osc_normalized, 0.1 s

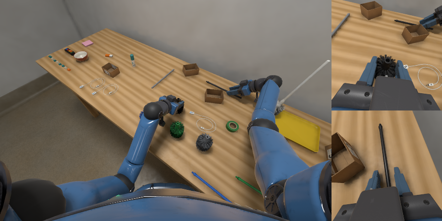R 697 -419 859, 43 55 -72, 79 -61 0, 36. L 551 -63 936, 67 -50 -54, -60 -80 0, 46. Base. Head 0 55. Camera 103 0 1491, 57 0 -82, 0 -100 0

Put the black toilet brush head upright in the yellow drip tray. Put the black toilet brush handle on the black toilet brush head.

[0.000, 0.000, 0.000, 0.000, 0.000, 0.000, 1.00, 0.000, 0.000, 0.000, 0.000, 0.000, 0.000, 0.88, 0.000, 0.000, 0.000, 0.000, 0.000]
